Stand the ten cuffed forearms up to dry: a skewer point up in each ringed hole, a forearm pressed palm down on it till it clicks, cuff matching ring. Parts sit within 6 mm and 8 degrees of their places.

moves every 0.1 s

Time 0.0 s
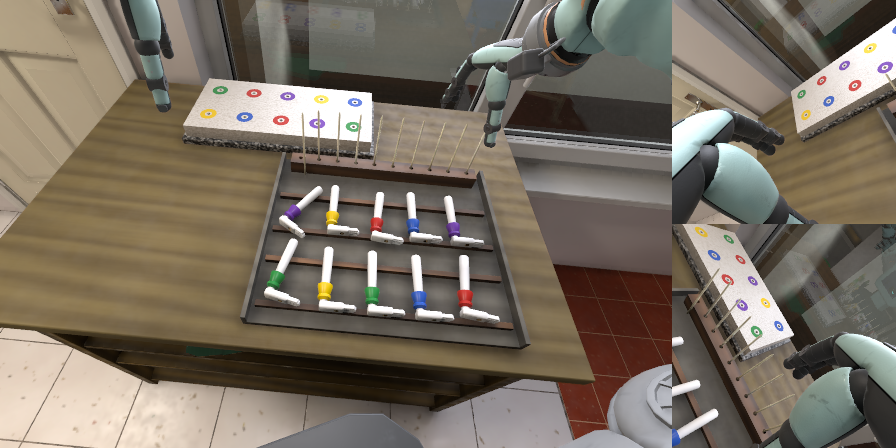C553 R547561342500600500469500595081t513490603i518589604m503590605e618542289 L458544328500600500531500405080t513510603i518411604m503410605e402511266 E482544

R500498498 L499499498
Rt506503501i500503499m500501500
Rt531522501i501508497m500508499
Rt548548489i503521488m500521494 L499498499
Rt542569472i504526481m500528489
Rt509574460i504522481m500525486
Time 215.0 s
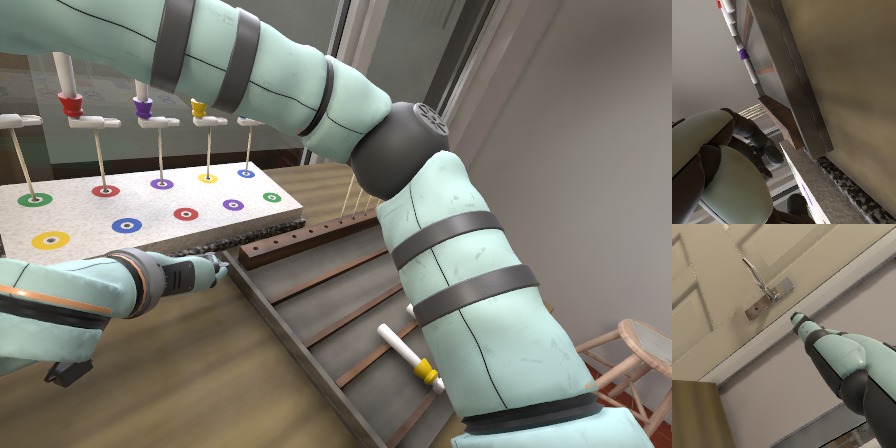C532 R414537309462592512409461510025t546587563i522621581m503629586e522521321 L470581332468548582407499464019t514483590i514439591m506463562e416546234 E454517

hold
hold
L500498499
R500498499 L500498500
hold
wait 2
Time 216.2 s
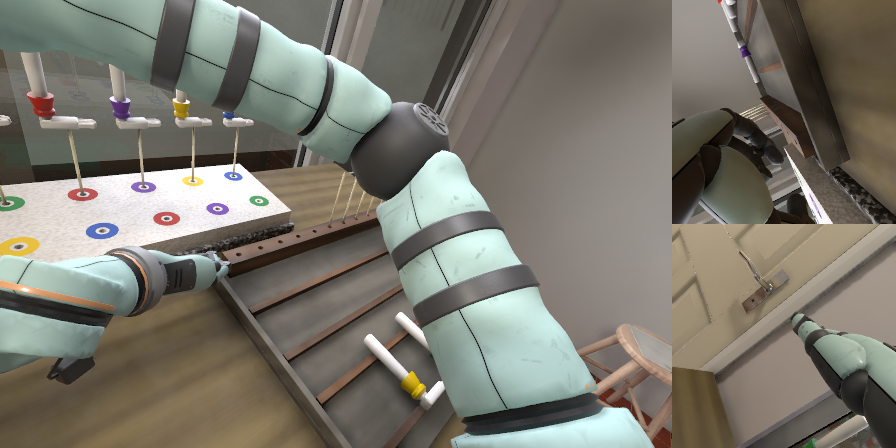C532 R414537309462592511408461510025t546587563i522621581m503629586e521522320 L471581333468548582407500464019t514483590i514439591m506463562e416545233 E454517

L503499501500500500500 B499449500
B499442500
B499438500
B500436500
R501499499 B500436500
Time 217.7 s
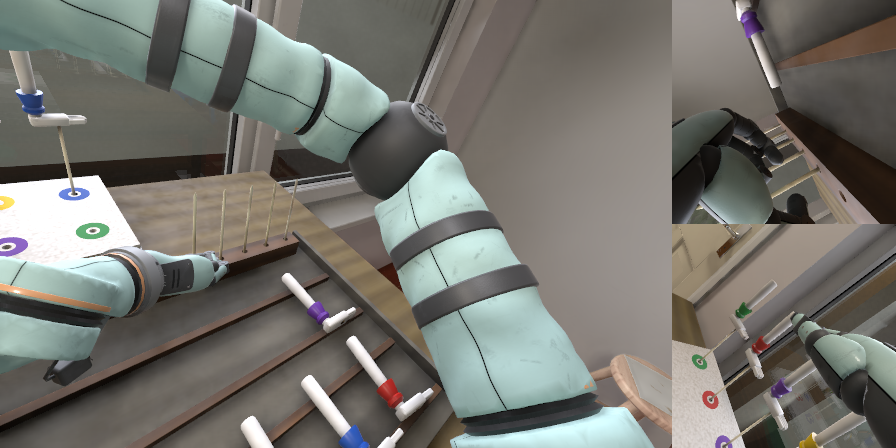C532 R414537309462592511408461510025t546587563i522621581m503629586e522521321 L470581333468548582407500464019t514483590i514439591m506463562e416546234 E454517

hold
hold
hold
hold
hold
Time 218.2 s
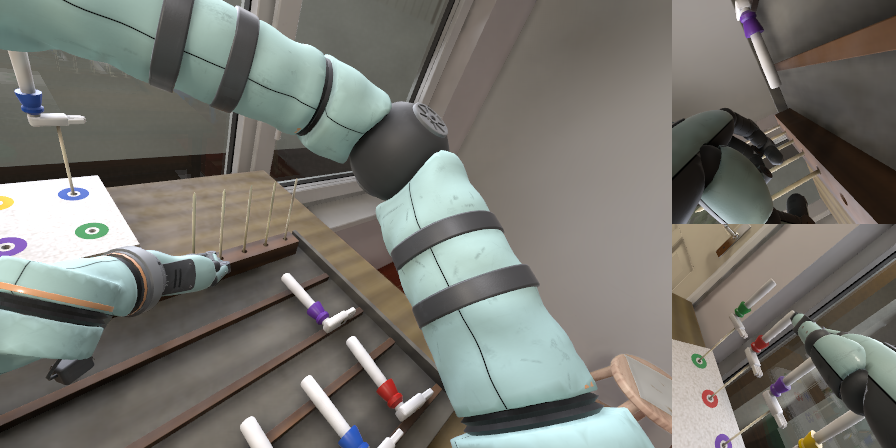C532 R414537309462592511408461510025t546587563i522621581m503629586e522521321 L470581333468548582407500464019t514483590i514439591m506463562e416546234 E454517

E512502
E538506
E572511
E599515
E611517
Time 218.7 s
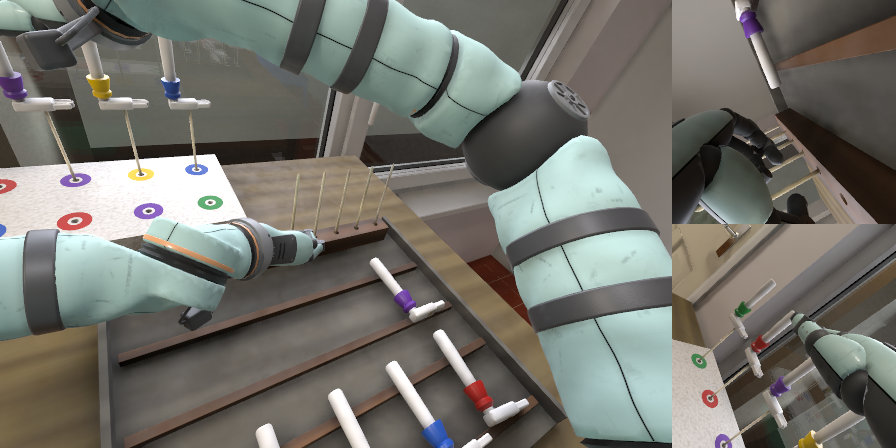C540 R443534331467592522416461538025t546587563i522621581m503629586e549519310 L504578337495548588400500494019t514483590i514439591m506463562e422543259 E472520

E603515
E577511
hold
hold
hold
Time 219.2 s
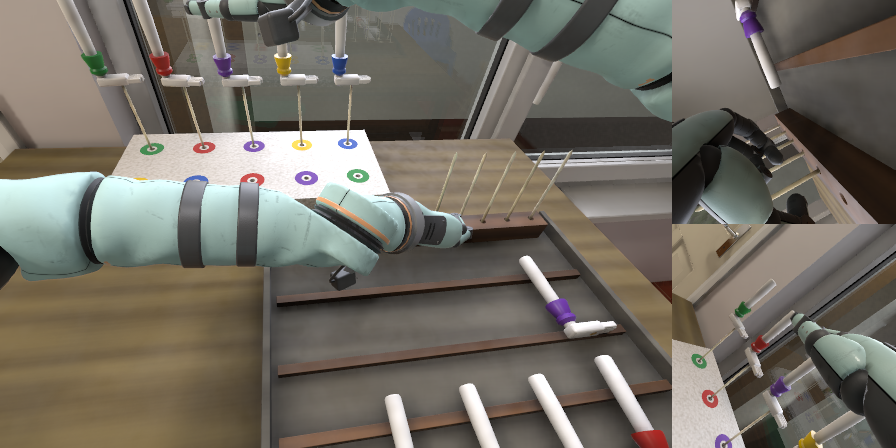C545 R478532344475592531431461561025t546587563i522621581m503629586e573516291 L538576331521548585403500524019t514483590i514439591m506463562e436541281 E491523

hold
hold
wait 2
L501493496t501495500i501505500
L502488493
L502487492500501500500i501505500
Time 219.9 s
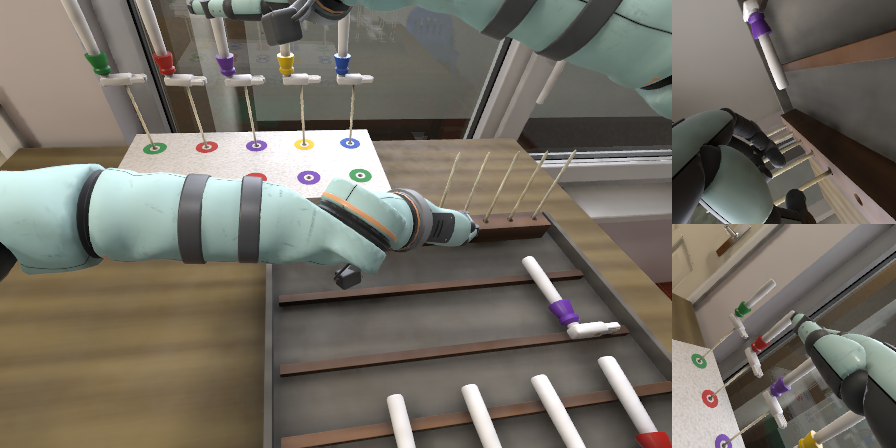C545 R478532344476592531431461562025t546587563i522621581m503629586e573516291 L538574329522548585403500525014t514479591i514443591m506463562e437539281 E491523

L501489493t500498500i500504500
L500493495t500498500
Lt500498500
Lt500499500
Lt500499499i501503499m500500499
L499499500t500499500i500501500m499500500
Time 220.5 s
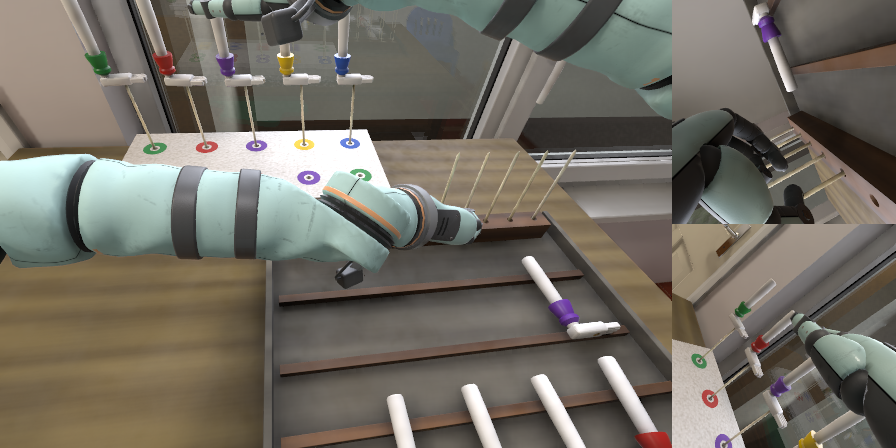C545 R478532344476592531431461562025t546587563i522621581m503629586e573516291 L539571328522548585403500526007t514476590i515448591m506463562e437537281 E491523

L496501508t500498499i500502499
L493503516t500499501i499499501
L495503517
L499502513
L501500506i500499500
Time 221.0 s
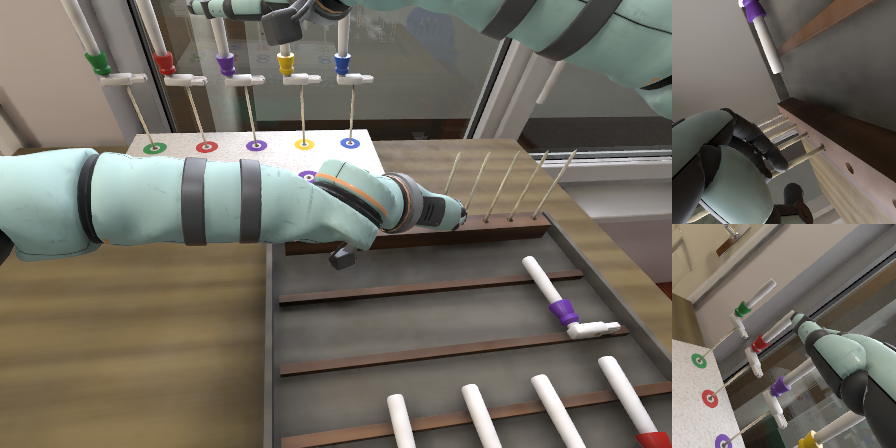C545 R478532344476592531431461562025t546587563i522621581m503629586e573516291 L537573335522548585403500526007t514474591i515447592m505463562e437536281 E491523

L504498500
L509498496
L513499495
L509499499
L504498503
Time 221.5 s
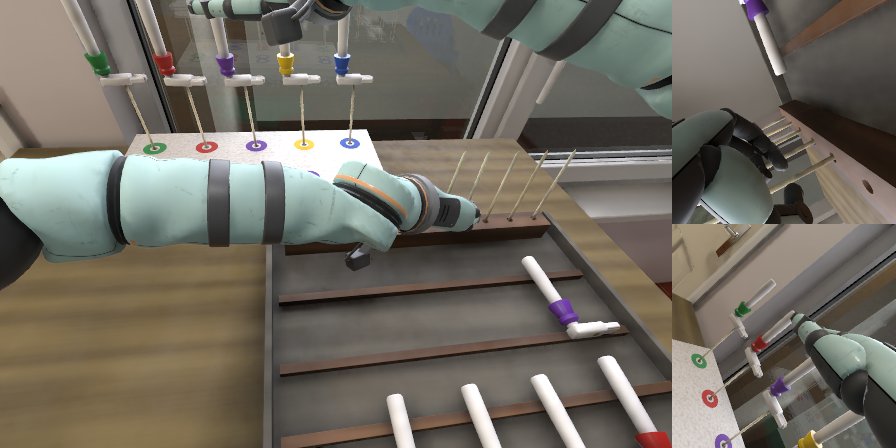C545 R478532344476592531431461562025t546587563i522621581m503629586e573516291 L542573335522548585403500525007t514474591i515446592m505463562e442537281 E491523

L501498502
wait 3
L499498499
Lt500495499i500505500
hold
Li500505500
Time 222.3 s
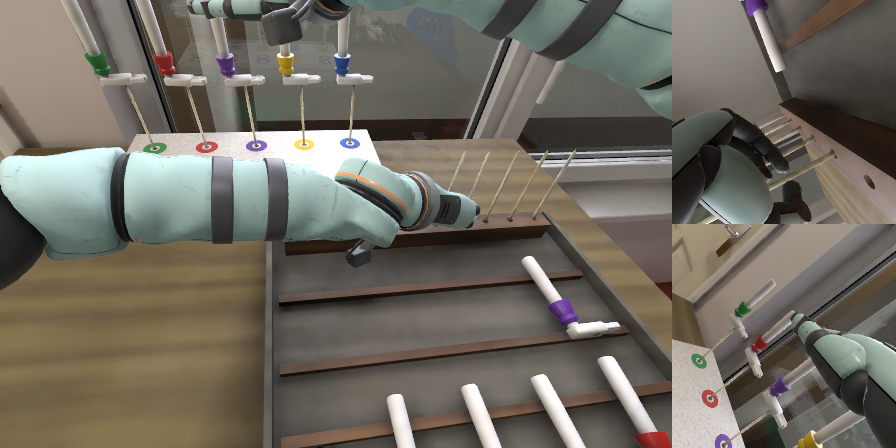C545 R478532344476592531431461562025t546587563i522621581m503629586e573516291 L542573336522548585403500525002t514471591i515449592m505463562e442536281 E491523

Lt500498500i501505500
Li501505500
Lt500498500i501506499
Lt500497500
Lt500501500i500501500
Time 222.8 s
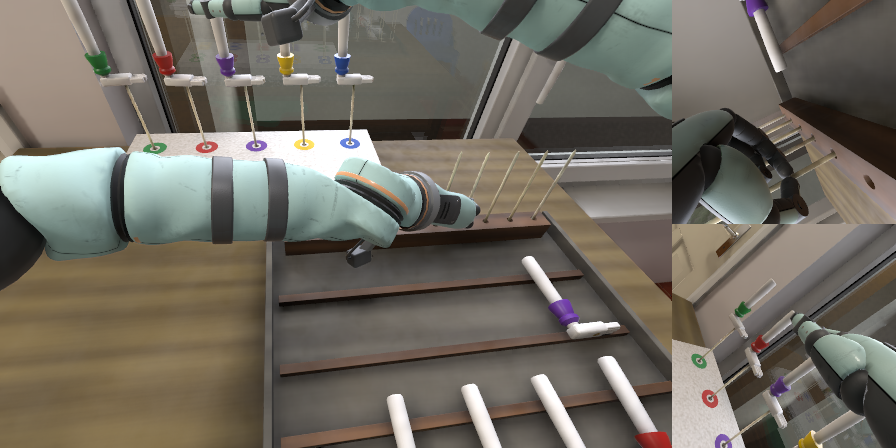C545 R478532344476592531431461562025t546587563i522621581m503629586e573516291 L542573336522548585403500525000t515469591i516456592m505463562e442536281 E491523

Lt500499499i500502499
Lt501497498i501504498m501500497
L499496497
L499490495t501496498
L499484496m500500497
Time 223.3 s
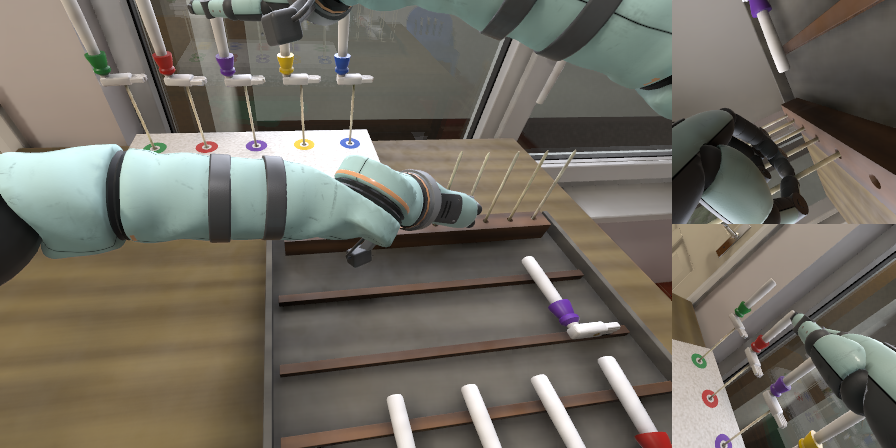C545 R478532344476592531431461562025t546587563i522621581m503629586e573516291 L542571335522548585403500526000t515469590i517457592m506463559e442535281 E491523

L499480497i500504498
L499477498t500496498m500500497
L499476499m500500497
L491478495500495500500t500497499i500503498
L476481489500488500500t500498499i500502498
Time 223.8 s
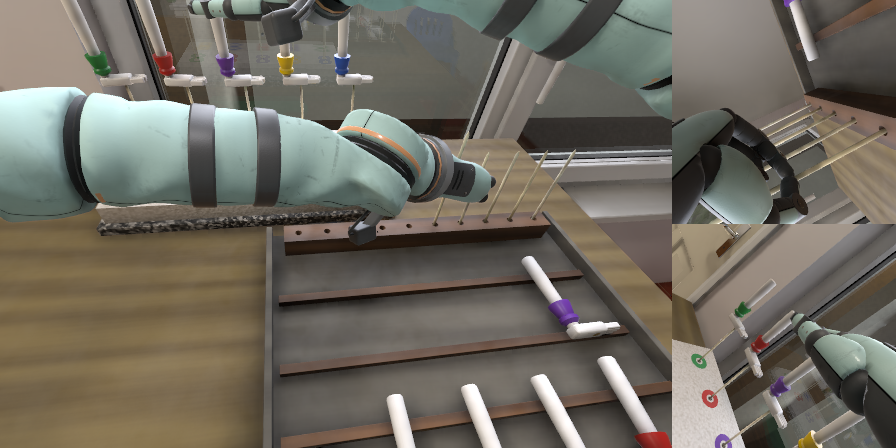C545 R478532344475592531431461562025t546587563i522621581m503629586e573516291 L540560334520548586403500523000t515469590i516457592m506463555e441526280 E491523

L462488489500483499500m500500501
L454495493500481499500m500500502e471501497
L450499497500480500500t500497499
L449498501500480501500
L449497503500481500500i500503499
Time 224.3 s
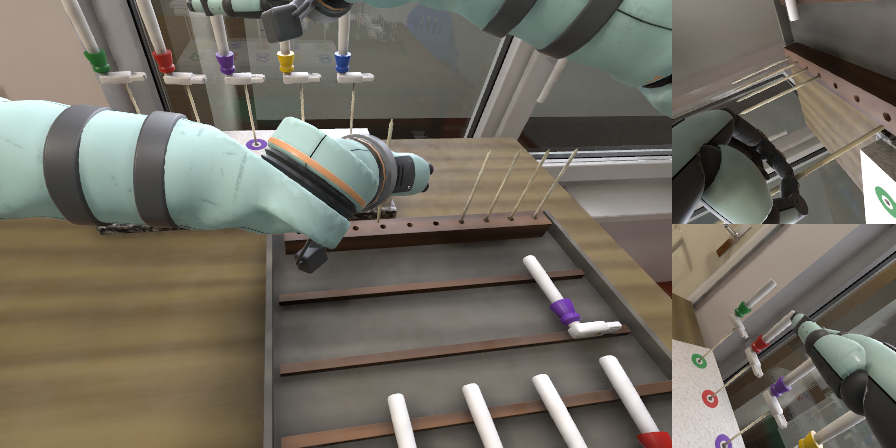C545 R478532344476592531431461562025t546587563i522621581m503629586e573516291 L515557332490548587401500488000t515468590i516456592m506463556e425525277 E491523

L449497503500481500500t501496498i501504498m500500499
L449496504500480500500t500496498
L450495506500480501500m500500498e481494491
L451495507499481501500e482492490
L451494507499481500500
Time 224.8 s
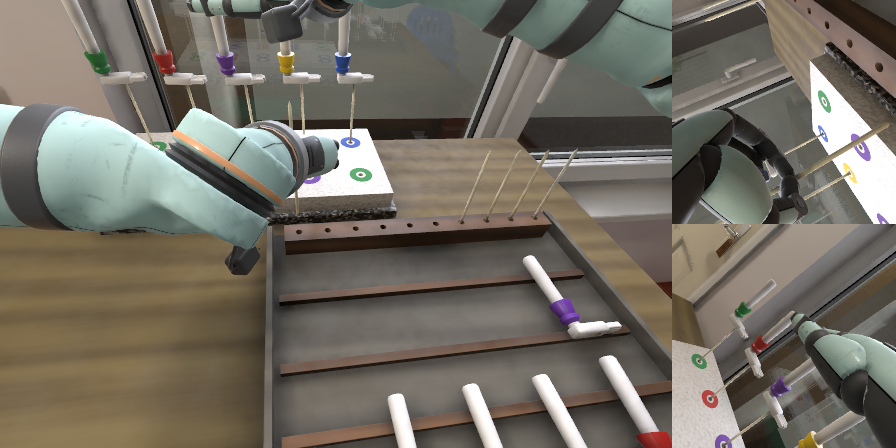C545 R478532344476592531431461561025t546587563i522621581m503629586e573516291 L486555335460548578411500454000t515468590i516456592m506463555e413522272 E491523

L451494508500480500500
L451493508500480501500
L452493509500480501500
L452493510500480500500e490497493
L452493510500481500500e492498494
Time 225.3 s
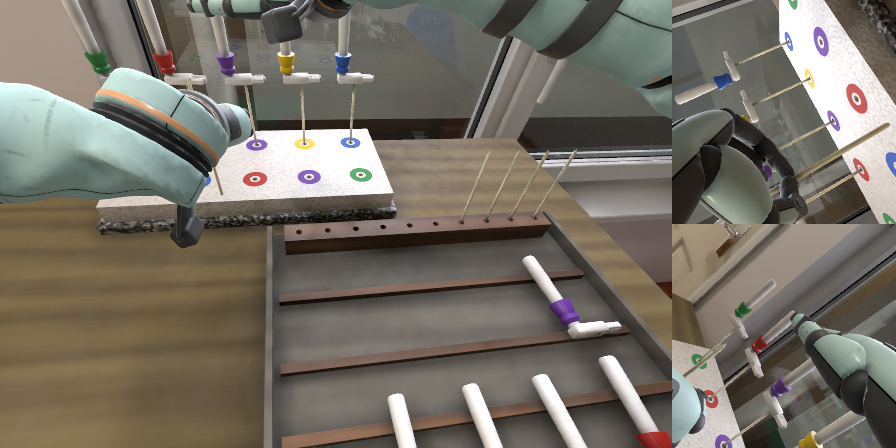C545 R478532344476592531431461562025t546587563i522621581m503629586e573516291 L459552339435548559433501425000t515468590i516456592m506463554e405520267 E491523

L453492510500481500500e493499495
L453493511500481500500e495501497
L453494511500481501500e497500498
L458500511500481501500
L465509510500483500500
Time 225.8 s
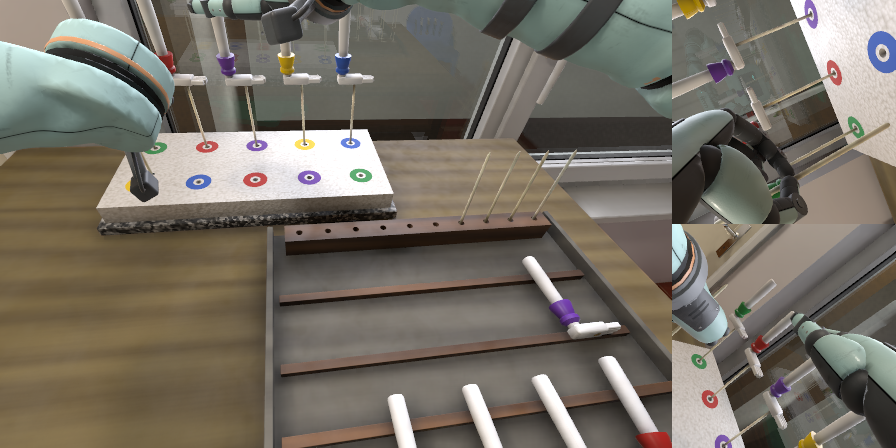C545 R478532344476592531431461561025t546587563i522621581m503629586e573516291 L432551345418548531464500407000t515468590i516456592m506463554e401520264 E491523

L477517508500487500500
L491520504500492501500
L499517500500496501500i500503498
Lt500498499i500502499m500500501
L501500498m500500502
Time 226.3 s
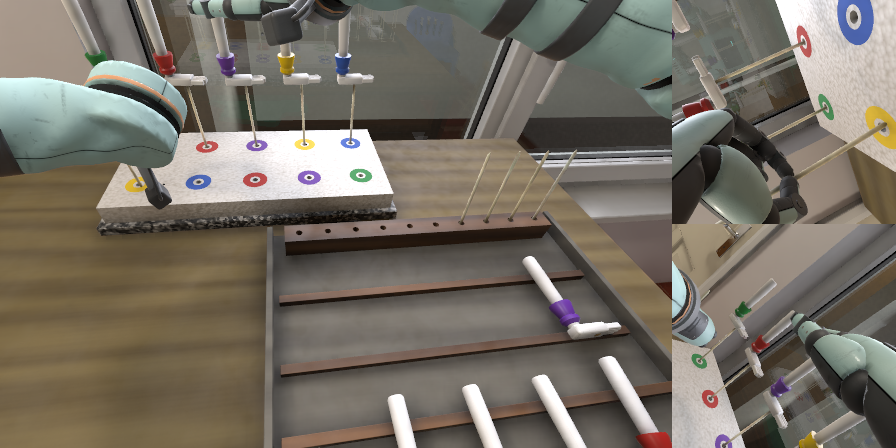C545 R478532344476592531431461562025t546587563i522621581m503629586e573516291 L426560347415548519478500403000t514468590i516456592m506463554e403524267 E491523

hold
hold
hold
hold
L502498499
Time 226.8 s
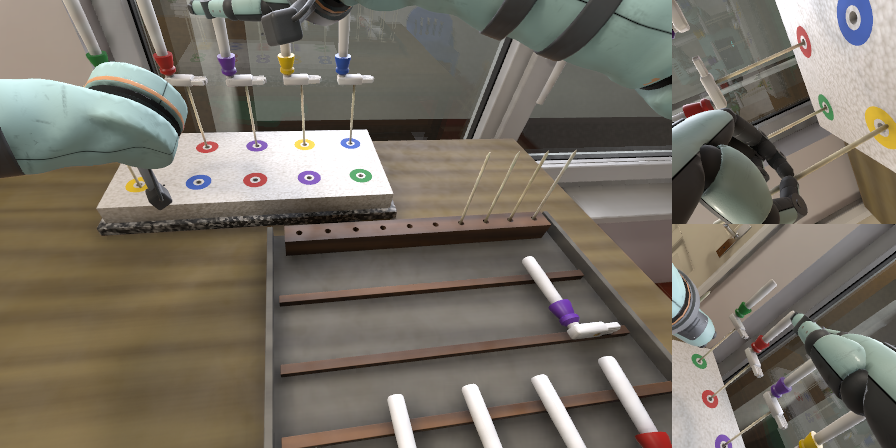C545 R478532344476592531431461562025t546587563i522621581m503629586e573516291 L426560347415548520477500403000t514468590i516456592m506463556e403525267 E491523

hold
hold
hold
hold
L500494500501499501500
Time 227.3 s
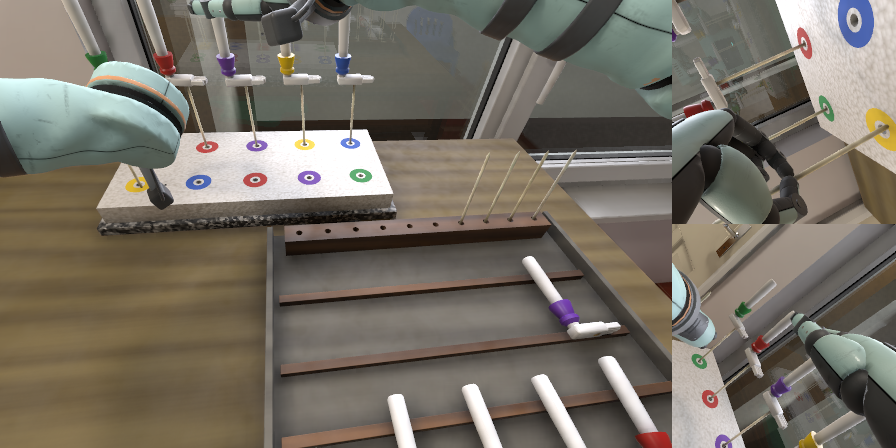C545 R478532344476592531431461562025t546587563i522621581m503629586e573516291 L426559348414548520478500403000t514468590i516456592m506463556e404525267 E491523

L500491501502499503500
L500495501502500504500
L500500501502500503500
L500503501501500502500
L500505499
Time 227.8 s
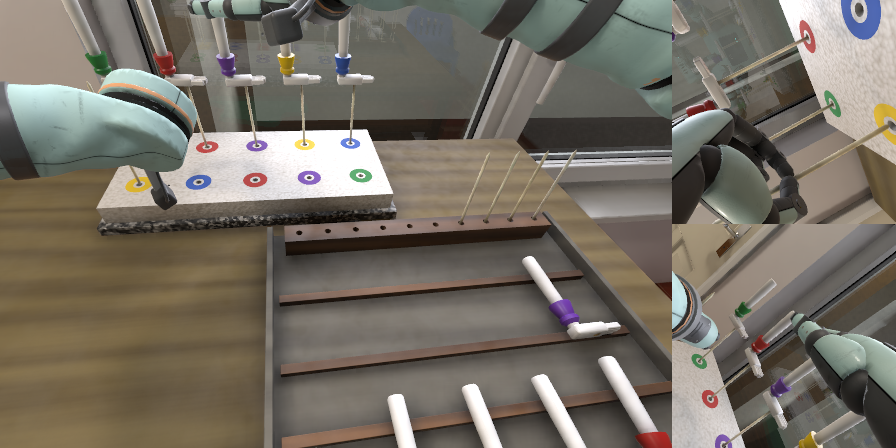C545 R478532344476592531431461562025t546587563i522621581m503629586e573516291 L426559349412543520478501402000t514468590i516456592m506463556e405525268 E491523

L500505498
L500504499
L501503499
L501503499
hold
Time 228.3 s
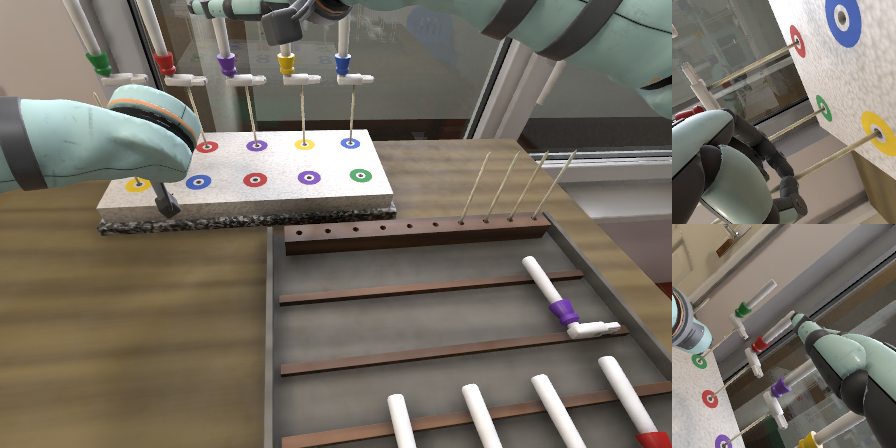C545 R478532344476592531431461562025t546587563i522621581m503629586e573516291 L426562349412543520478501402000t514468590i516456592m506463556e405527269 E491523

hold
hold
L500498498t500499499i500501499
Lt499500500i500501500
L501498498t500501500i500499500
Lt500502500i500498500
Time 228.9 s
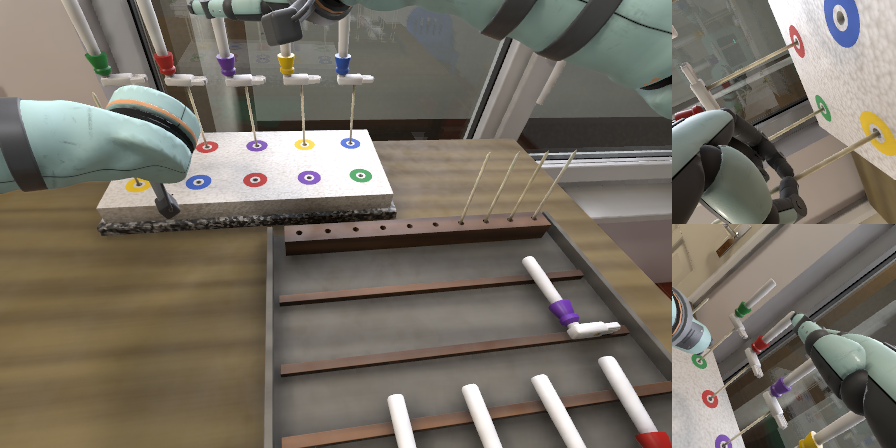C545 R478532344476592531431461562025t546587563i522621581m503629586e573516291 L426562349412543520478501402000t514469590i516456592m506463556e405527269 E491523

Lt501503500i500496500
Lt500507500i499491500m500500502
Lt500505500m500500504
Lt500503500m500500505
hold
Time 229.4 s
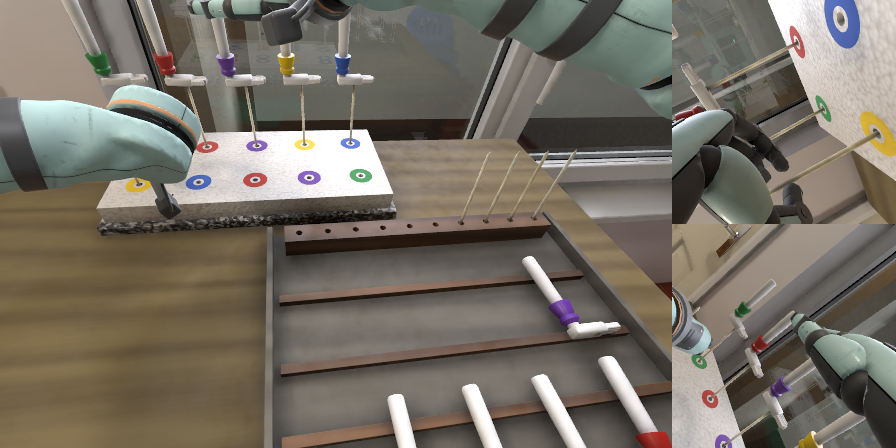C545 R478532344476592531431461562025t546587563i522621581m503629586e573516291 L426562349412543520478501402007t514475590i515447592m506463560e405527269 E491523

hold
hold
Lm500500501
L507499497
L520499494
L533498492500504500500e517498509
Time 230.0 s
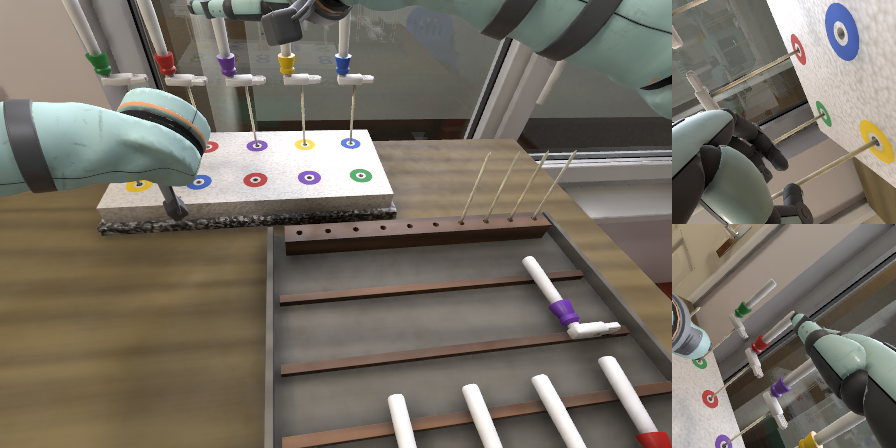C545 R478532344476592531431461562025t546587563i522621581m503629586e573516291 L430562348412543520478501402007t514475590i515446592m506463562e407527270 E491523

L543499489500510500500e516498508
L549500487500515500500e514500507
L550501488499517499500e514501507
L550501489499518499500e514503507
L551502489499518500500e515503507
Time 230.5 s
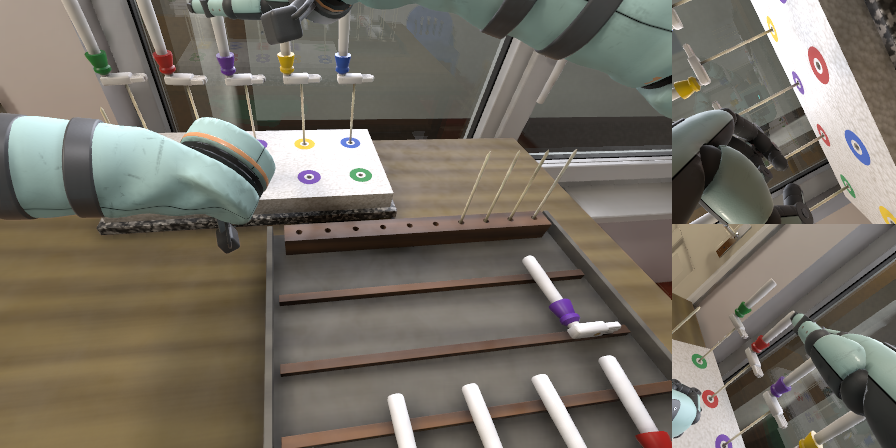C545 R478532344476592531431461562025t546587563i522621581m503629586e573516291 L457563343421544543453501412007t514475590i515446592m506463562e414525274 E491523

L551502489500518500500e517502507
L550503489500518499500e517504507
L550503489499518499500e517505507
L550503490499518500500e518506507
L550503490499518500500e519505506
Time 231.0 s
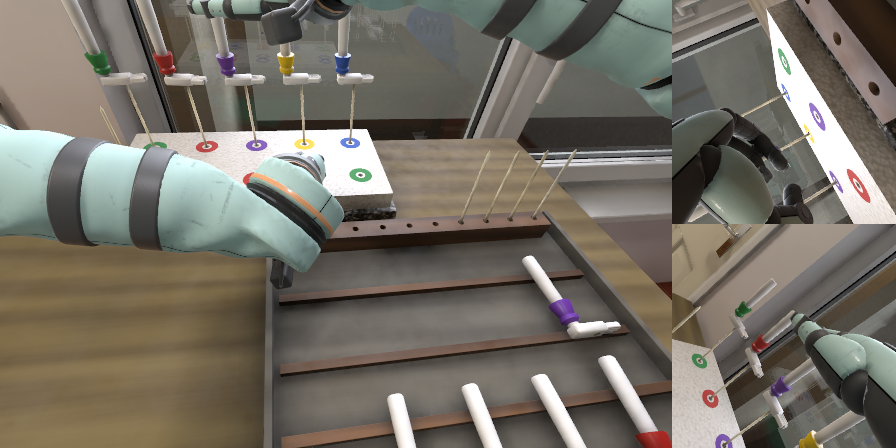C545 R478532344476592531431461562025t546587563i522621581m503629586e573516291 L486565338440544566426500433007t514475590i515446592m506463562e425526277 E491523

L549502490499519499500e519505505
L549502490499519499500e519506505
L549504491499518499500e520507505
L549503492500518499500e521507504
L549502491500519499500e521507503
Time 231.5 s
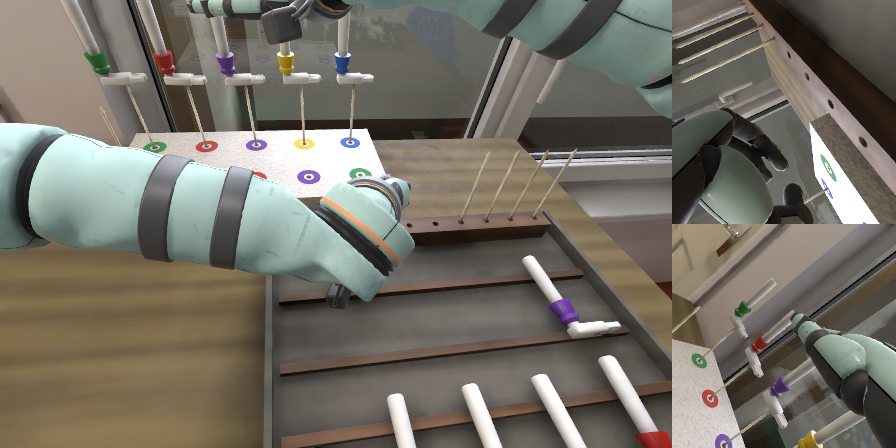C545 R478532344476592531431461562025t546587563i522621581m503629586e573516291 L514568334466546582407499462007t514475590i515446592m506463562e437529280 E491523

L549502491499519499500e521506502
L548503491499518499500
L546502492500517499500
L542502493500516499500
L534501494500514500500
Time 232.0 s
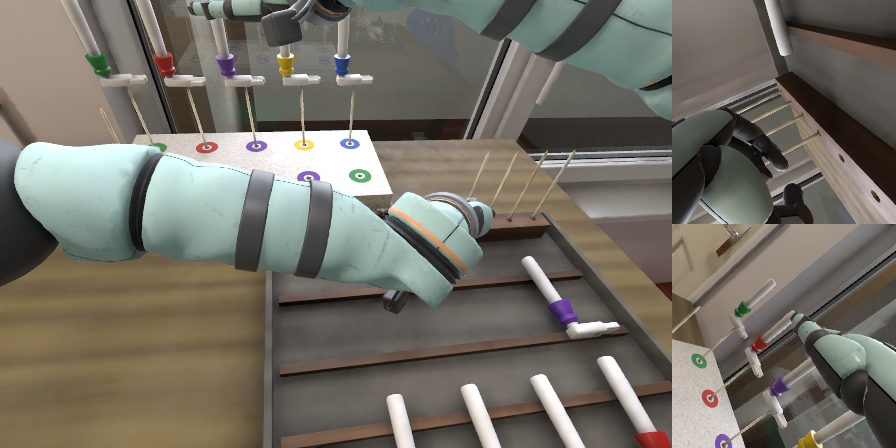C545 R478532344476592531431461562025t546587563i522621581m503629586e573517291 L542571330495547588400500494007t514475590i515446592m506463562e450532281 E491523

L526500495500511500500
L516499497500507499500
L506499498
hold
hold
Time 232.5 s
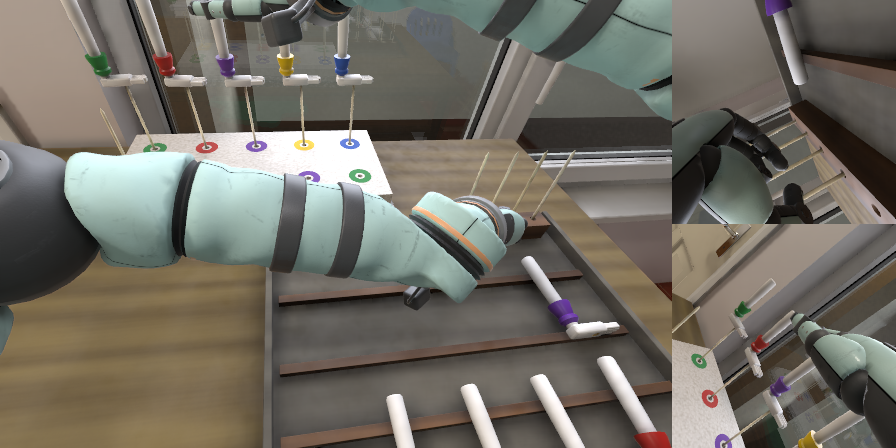C545 R478532344476592531431461562025t546587563i522621581m503629586e573517291 L550571329505547588400500505007t514475590i515446592m506463562e454533280 E491523

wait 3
L498498499
hold
hold
L499498499
hold
L499498500
L501500507499500500500
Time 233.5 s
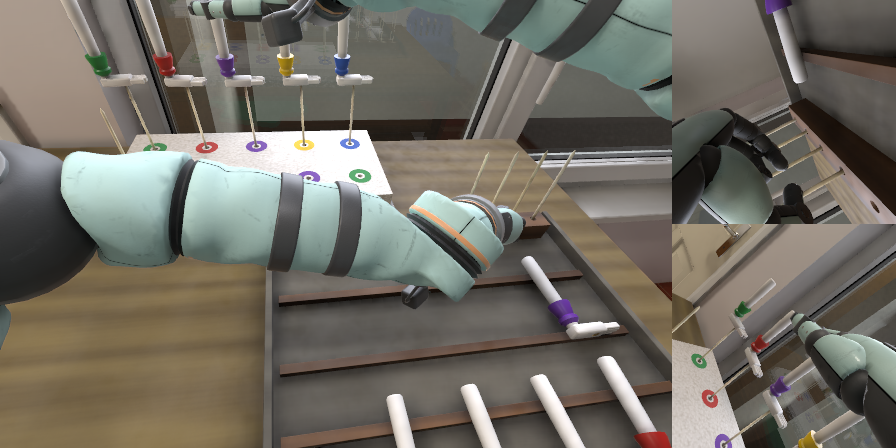C545 R478532344476592531431461562025t546587563i522621581m503629586e573517291 L550571329505547588400500505007t514475590i515446592m506463562e454533280 E491523

L504502513
L503502514e509501499
L501502512
L499501509
L499499506
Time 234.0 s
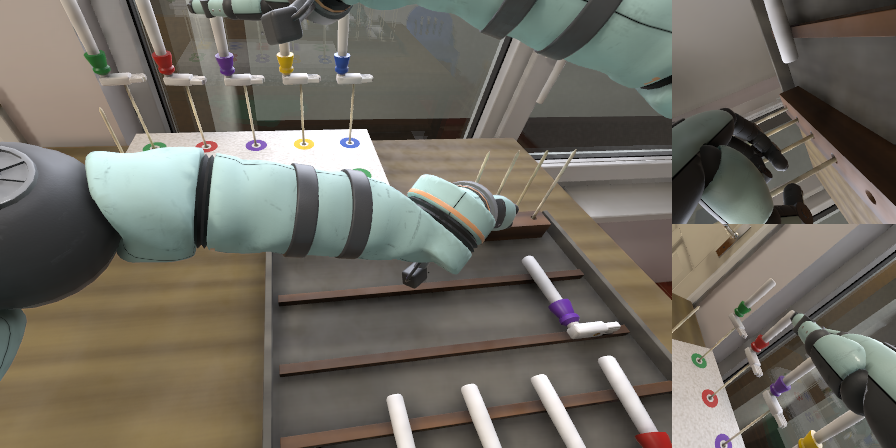C545 R478532344476592531431461562025t546587563i522621581m503629586e573516291 L551573336505548587400500505007t514475590i515446592m506463562e457533280 E491523

L499499503
hold
hold
hold
Lt500495500i500505500
hold
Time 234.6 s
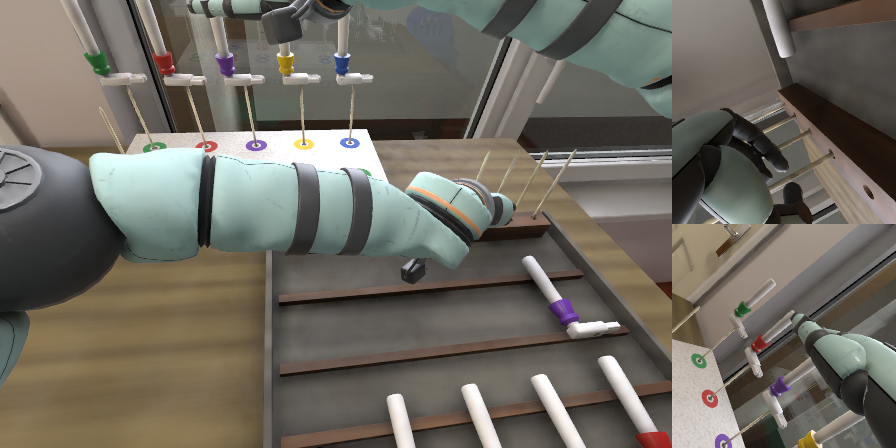C545 R478532344476592531431461562025t546587563i522621581m503629586e573516291 L551573337505548588400500505006t514474590i515447592m506463562e458533280 E491523

Li500506500
Lt500498500i501506500
Lt500498500i501506499
Lt500498500i501505499
Lt500497500
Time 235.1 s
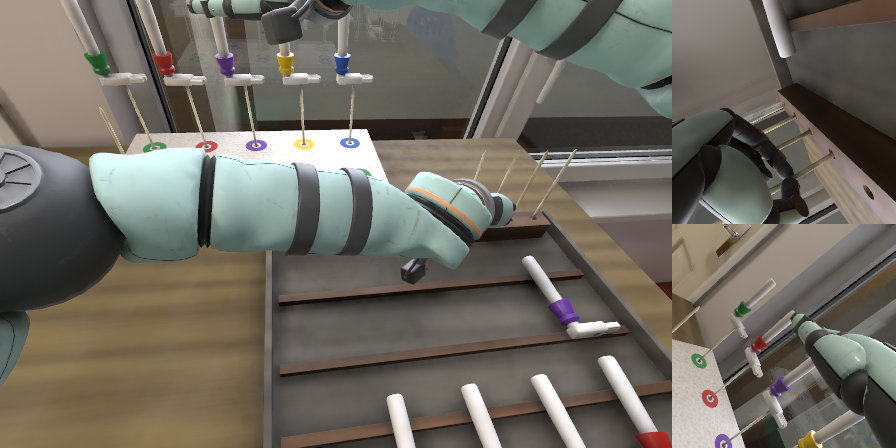C545 R478532344476592531431461562025t546587563i522621581m503629586e573516291 L551573337505548588400500505000t514469591i516456592m506463562e458533280 E491523

Lt500499499
Lt500498498i500503498m500500497
L499498499
Lt501497498i501504498
Lm500500497
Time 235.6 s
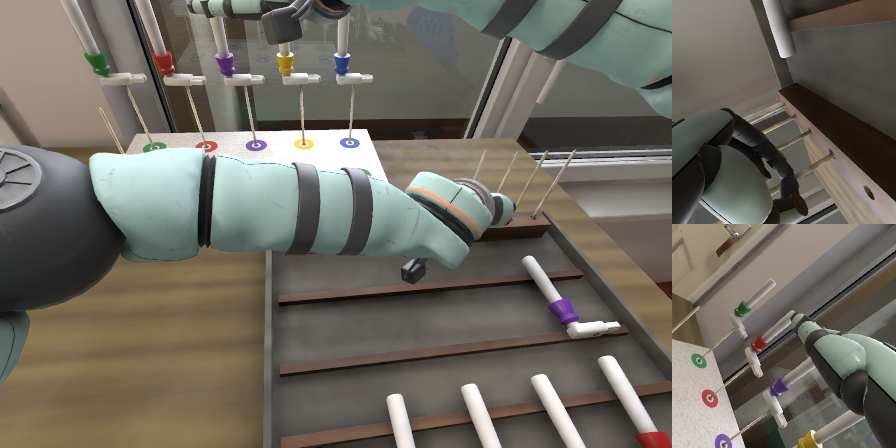C545 R478532344476592531431461562025t546587563i522621581m503629586e573516291 L551573337505548588400500505000t515469590i516457592m506463560e458533280 E491523

hold
Lt500497499i500503498m500500497
Lt500498500i500502499
L499495497
L498490496t500498499
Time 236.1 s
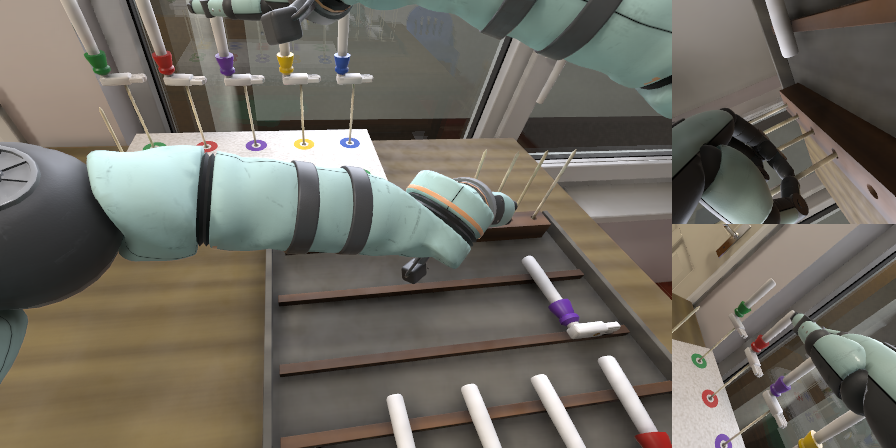C545 R478532344476592531431461562025t546587563i522621581m503629586e573516291 L551572337505548588400500505000t515469591i516457592m506463556e457533280 E491523

L498484496i500503499m500500501
L499480497
L500477498
L500475499
L490475493500498500500
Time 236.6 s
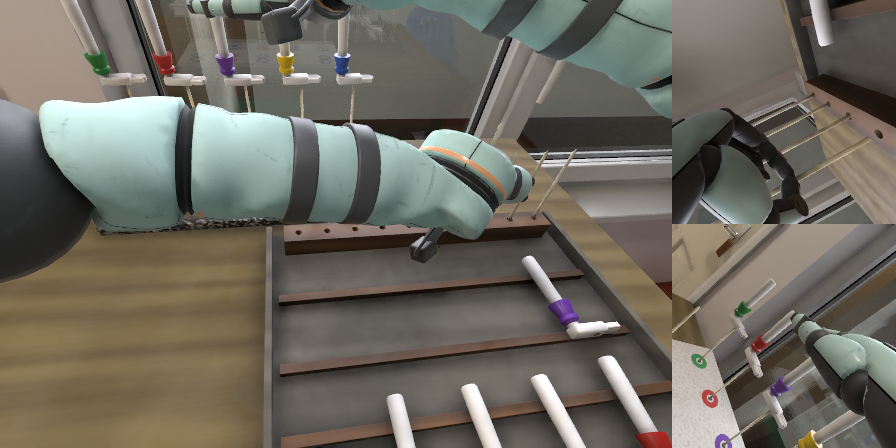C545 R478532344475592531431461562025t546587563i522621581m503629586e573516291 L551561336504548588400500505000t515469591i516457592m506463557e457525278 E491523

L475477483500494500500
L463483476500492500500e468482498
L456491475500491500500e464484497
L452496478500491500500t500496498e463491497
L450498482500491501500i501503498
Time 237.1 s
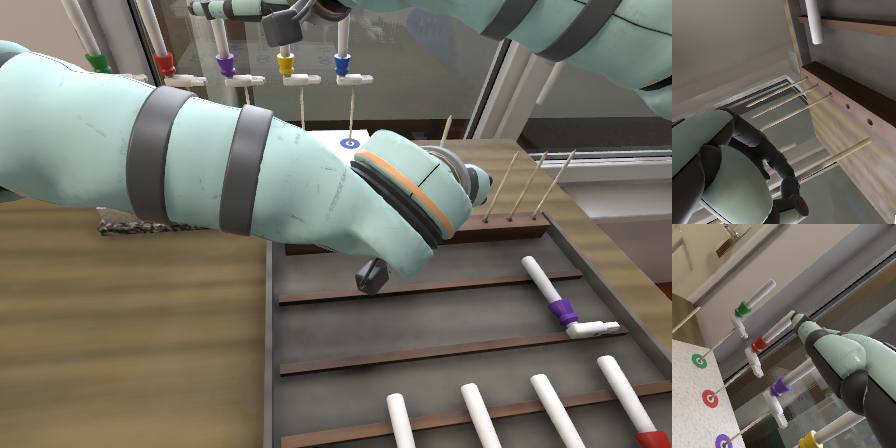C545 R478532344475592531431461562025t546587563i522621581m503629586e573517291 L531556326493548588400501492000t515469590i516457592m506463557e440517277 E491523

L449497488500492501500i501504497m500500499
L448497495500492500500t501495498m500500498
L448494503500492500500
L448492510499492501500e463496487
L450491516499492501500e467496485
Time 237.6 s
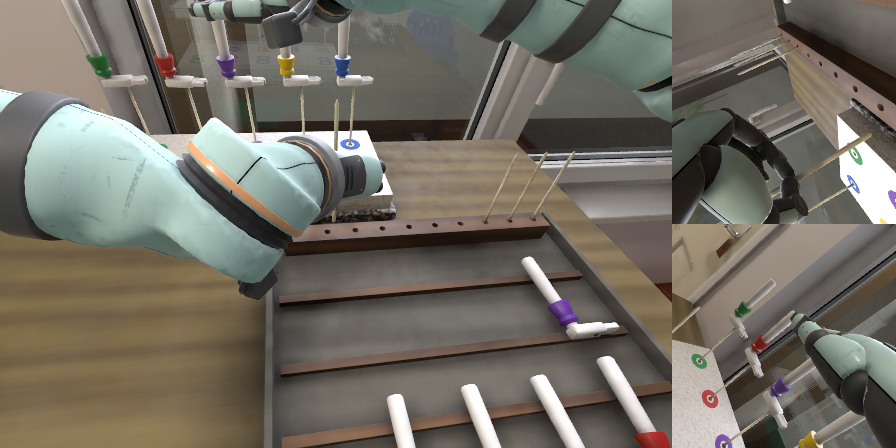C545 R478532344476592531431461562025t546587563i522621581m503629586e573517291 L500553326479548585403500476000t515469591i516457592m506463555e418514271 E491523

L453490520500493500500e469499485
L454490523500494500500t501496498e472500485
L455491525500494500500t500497499i500503499
L456491526500494500500m500500501
L456493525500494501500
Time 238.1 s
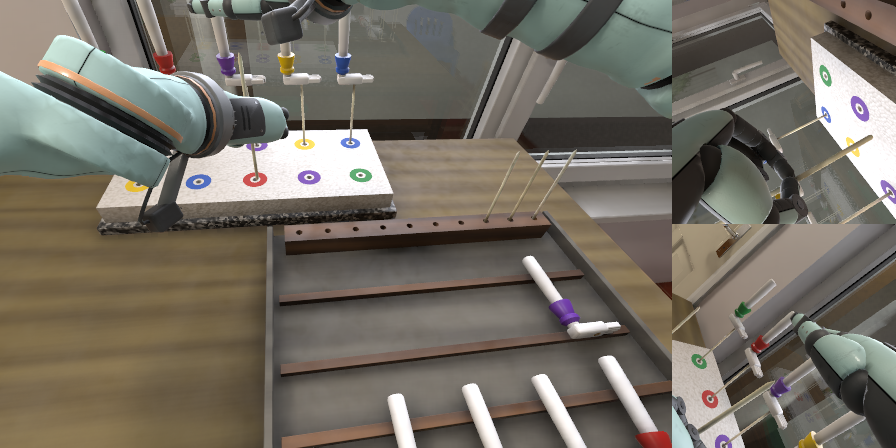C545 R478532344476592531431461561025t546587563i522621581m503629586e573516291 L474548340470548582406500465000t514469591i516457592m506463555e403514263 E491523

L455495524500495501500i501503498m499500502
L454498523501495500500
L457503519501495500500
L462510514500496500500e488508493
L473515509
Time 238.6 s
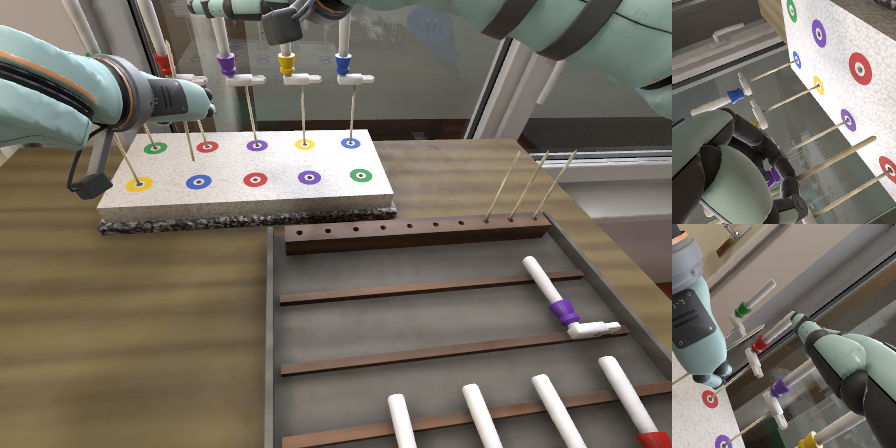C545 R478532344476592531431461561025t546587563i522621581m503629586e573517291 L451551351463548580409500458000t514469591i516457592m505463557e394517257 E491523

L487518503500499500500
L496515500
L500506499
hold
hold
